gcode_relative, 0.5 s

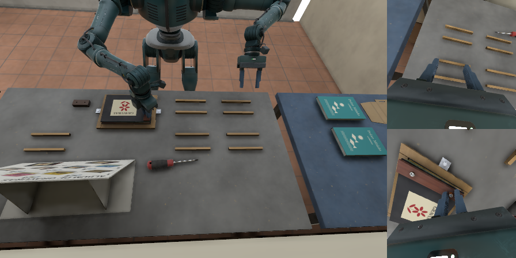R 551 -83 916, 0 -1 -100, 70 71 -1, 16. L 454 366 999, 71 1 -71, 0 -100 -1, 60. Base. Camera 1033 54 1583, -51 8 -85, 4 100 7

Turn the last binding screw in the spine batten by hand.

T1 G91 G1 X0.2 Y-0.3 Z0.1 A0.2 B0.5 C59.6 S15.9
